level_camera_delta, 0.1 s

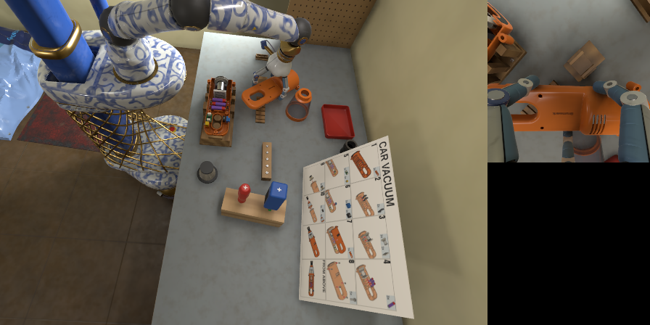R 159 731 701, -18 98 11, 96 15 24, 103, tips 0 -58 146, 39 29 146, -63 34 145. Base. Camera 1582, 8 90 44, 100 -8 0

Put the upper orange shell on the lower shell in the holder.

R479480490501491498485t500501500i494499499m508497501 B500500500
